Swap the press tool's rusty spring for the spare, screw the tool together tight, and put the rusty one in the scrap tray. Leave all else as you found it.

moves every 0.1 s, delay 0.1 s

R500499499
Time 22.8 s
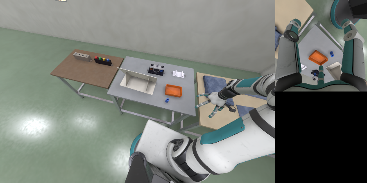C559 R635665320500600500409500542158t500410647i585472647m553573647r447573647l415472647e581534266

hold
B500503500
B499506500
B498508500
B498511500
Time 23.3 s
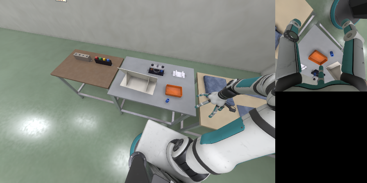C559 R635665320500600500409500542158t500410647i585472647m553573647r447573647l415472647e581534266

B497514500
B497516500
B496518500
B496521500
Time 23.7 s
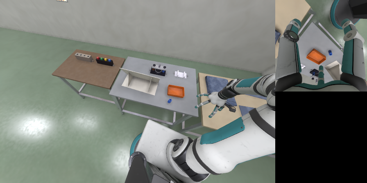C559 R635665320500600500409500542158t500410647i585472647m553573647r447573647l415472647e582534266

B495524500
B495527500
B494530500
B494532500
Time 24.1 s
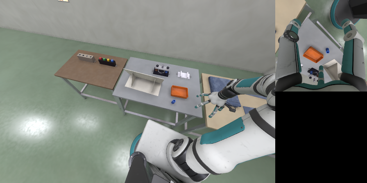C559 R635665320500600500409500542158t500410647i585472647m553573647r447573647l415472647e583534266

B494534501
B493536501
B492538500
B492541500
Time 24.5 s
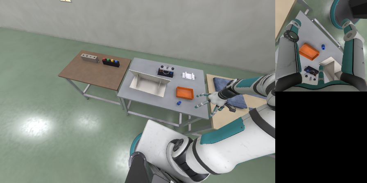C559 R635665320500600500409500542158t500410647i585472647m553573647r447573647l415472647e583534266

B492543500
B492545500
B491547500
B490549500
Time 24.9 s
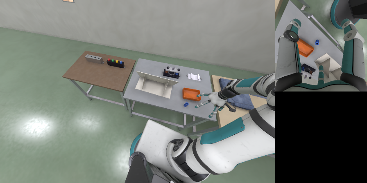C559 R635665320500600500409500542158t500410647i585472647m553573647r447573647l415472647e584534266

B490551500
B490552501
B490554501
B489556500
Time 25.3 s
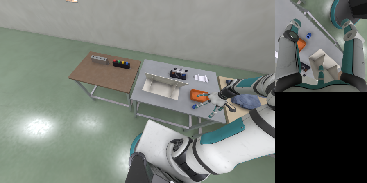C559 R635665320500600500409500542158t500410647i585472647m553573647r447573647l415472647e584534266

B489558500
B489559500
B489560500
B488561500
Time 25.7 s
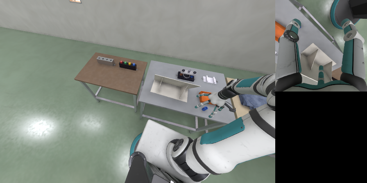C559 R635665320500600500409500542158t500410647i585472647m553573647r447573647l415472647e584534266

B487562501
B487563501
B488564500
B488565500
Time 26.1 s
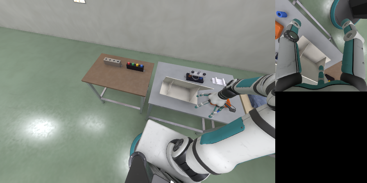C559 R635665320500600500409500542158t500410647i585472647m553573647r447573647l415472647e585534266

B487565500
B487566501
B487567501
B487567500
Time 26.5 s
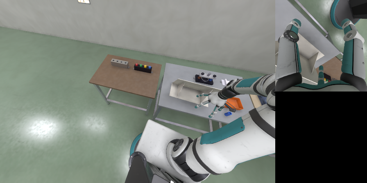C559 R635665320500600500409500542158t500410647i585472647m553573647r447573647l415472647e585534266

B487567500
B487567500
B487567500
B487567500
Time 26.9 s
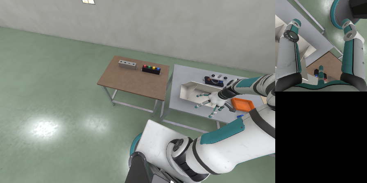C559 R635665320500600500409500542158t500410647i585472647m553573647r447573647l415472647e585534266

B487567501
B488567501
B488566500
B487566500
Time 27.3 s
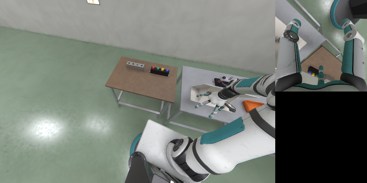C559 R635665320500600500409500542158t500410647i585472647m553573647r447573647l415472647e585534266

B487565500
B487564501
B488563501
B488563500
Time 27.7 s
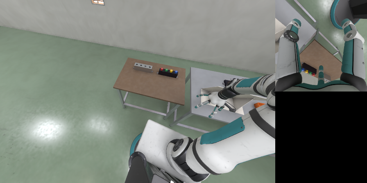C559 R635665320500600500409500542158t500410647i585472647m553573647r447573647l415472647e585534266

B488562500
B488560500
B489559500
B489557500
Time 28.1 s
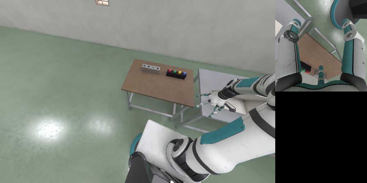C559 R635665320500600500409500542158t500410647i585472647m553573647r447573647l415472647e585534266

B489556501
B490554501
B490553500
B490551500
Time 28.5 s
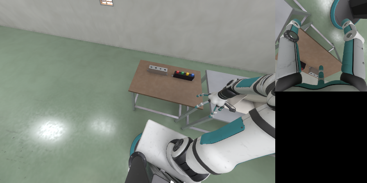C559 R635665320500600500409500542158t500410647i585472647m553573647r447573647l415472647e584534266

B490549500
B491547500
B492546500
B492544500
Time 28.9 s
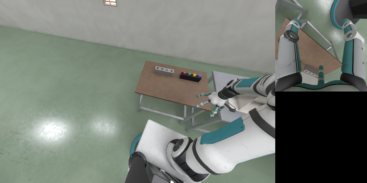C559 R635665320500600500409500542158t500410647i585472647m553573647r447573647l415472647e584534266

B492541500
B492538501
B493536501
B493535500
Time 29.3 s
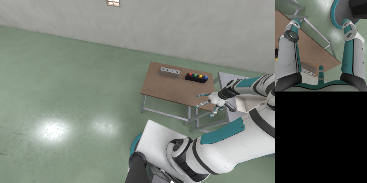C559 R635665320500600500409500542158t500410647i585472647m553573647r447573647l415472647e584534266

B494532500
B494530500
B495527500
B495524500
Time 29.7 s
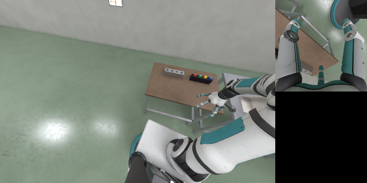C559 R635665320500600500409500542158t500410647i585472647m553573647r447573647l415472647e583534266

B496522500
B496519500
B497517500
B498514500
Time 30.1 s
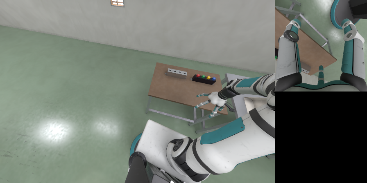C559 R635665320500600500409500542158t500410647i585472647m553573647r447573647l415472647e583534266

B498511500
B498508500
B499506500
hold
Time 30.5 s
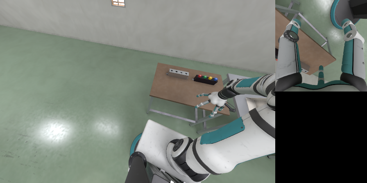C559 R635665320500600500409500542158t500410647i585472647m553573647r447573647l415472647e582534266

B500502500
B499503499
B499505497
B499507495
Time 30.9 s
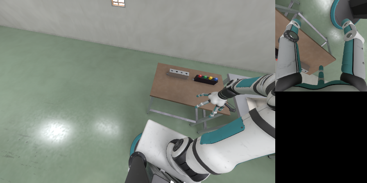C559 R635665320500600500409500542158t500410647i585472647m553573647r447573647l415472647e581534266

B498510493
B498513491
B498516489
B497518487
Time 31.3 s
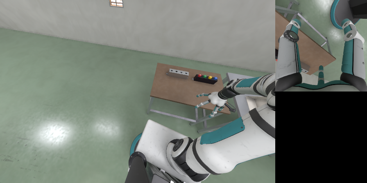C559 R635665320500600500409500542158t500410647i585472647m553573647r447573647l415472647e582534267

B497521486
B496523484
B496526482
B496528481
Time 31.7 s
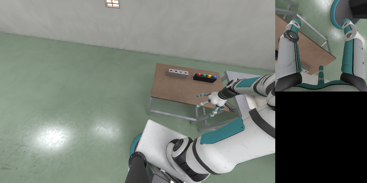C559 R635665320500600500409500542158t500410647i585472647m553573647r447573647l415472647e582534266

B496531479
B495533477
B495535476
B495537475
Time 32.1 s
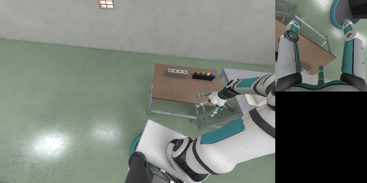C559 R635665320500600500409500542158t500410647i585472647m553573647r447573647l415472647e583534266

B494540473
B494542471
B494544470
B494546468
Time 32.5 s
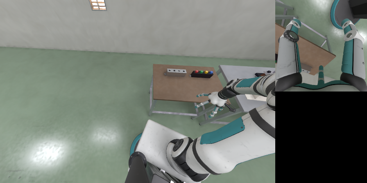C559 R635665320500600500409500542158t500410647i585472647m553573647r447573647l415472647e583534266

B493548467
B493550466
B493552465
B493554463
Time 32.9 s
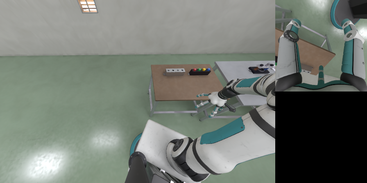C559 R635665320500600500409500542158t500410647i585472647m553573647r447573647l415472647e583534266

B493555462
B493557461
B493558461
B492560460
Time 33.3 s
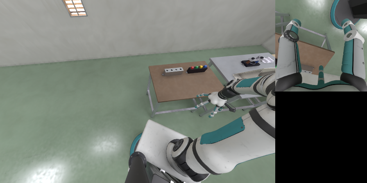C559 R635665320500600500409500542158t500410647i585472647m553573647r447573647l415472647e584534266

B492561458
B492562457
B492563457
B492564456
